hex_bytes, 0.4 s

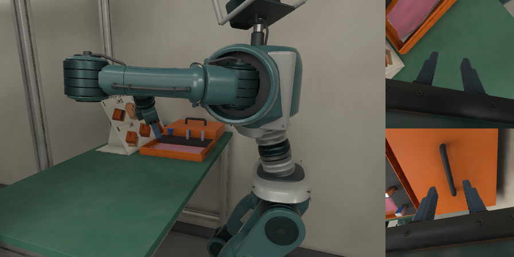R 18 208 1425, -2 100 -1, 32 2 95, 44. L -133 228 883, 20 88 42, 31 35 -88, 40. Base. Camera 389, 0 24 97, 100 0 0

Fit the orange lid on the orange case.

7DB7F6A517EC813805996800800800800800800A2D800800800
